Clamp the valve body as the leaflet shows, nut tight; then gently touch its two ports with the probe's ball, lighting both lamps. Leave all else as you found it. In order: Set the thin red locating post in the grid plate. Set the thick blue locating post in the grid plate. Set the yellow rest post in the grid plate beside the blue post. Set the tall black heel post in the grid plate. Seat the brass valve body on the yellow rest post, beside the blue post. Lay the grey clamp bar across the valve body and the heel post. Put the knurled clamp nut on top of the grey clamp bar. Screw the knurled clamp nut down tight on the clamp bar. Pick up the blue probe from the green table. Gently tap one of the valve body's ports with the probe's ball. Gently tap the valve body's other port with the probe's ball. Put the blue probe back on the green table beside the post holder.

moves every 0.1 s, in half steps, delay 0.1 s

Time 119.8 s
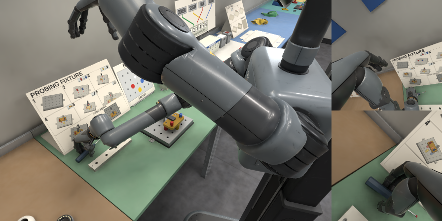C538 R424688410500600499409500542033t517522624i526571625m506571625r487540567e530621429 L452559419500600500598500478096t517513622i529394623m506393625r482393621e500529329

R500474500t500499500i500501500m500501500
R503450501t500496500i501507500m500506500
R508430502t500491500i501512500m500512500
R520422501t500486500i501516500m500516500
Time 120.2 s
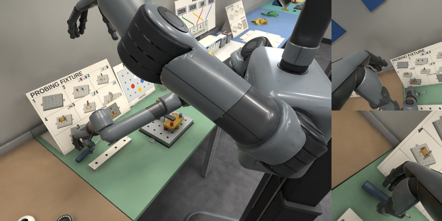C538 R424680410500600499409500542041t516518624i526575625m506575625r487540567e530621432 L452559419500600500598500478096t517513622i529394623m506393625r482393621e500529329

R531422504t500486500i501514500m500514500
R537426505e516506544
R535436503
R530450502
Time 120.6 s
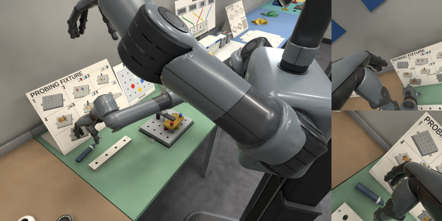C538 R431664410499600499409500542071t516503624i528591625m506591625r487540567e534623441 L452559419500600500598500478096t517513622i529394623m506393625r482393621e500530329

R521460503
R512476500
R504492500
hold
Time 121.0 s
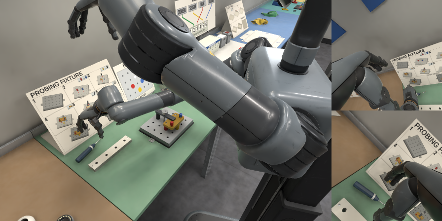C538 R435657411500600499409500542073t516502624i528591625m506591625r487540567e536623445 L452559419500600500598500478096t517513622i529394623m506393625r482393621e500530329

hold
hold
hold
hold
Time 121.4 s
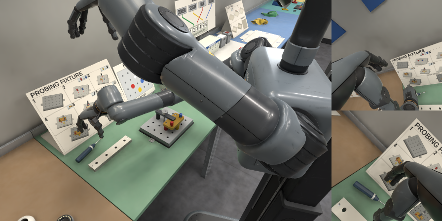C538 R435657411500600499409500542073t516502624i528591625m506591625r487540567e536623444 L452559419500600500598500478096t517513622i529394623m506393625r482393621e500530329

hold
hold
hold
hold
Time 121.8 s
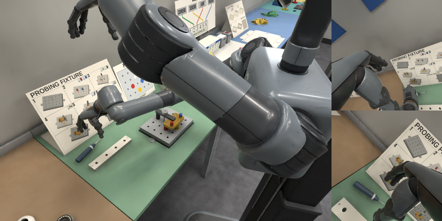C538 R435657411500600500409500542073t516502624i528591625m506591625r487540567e536623444 L452559419500600500598500478096t517513622i529394623m506393625r482393621e500530329

done
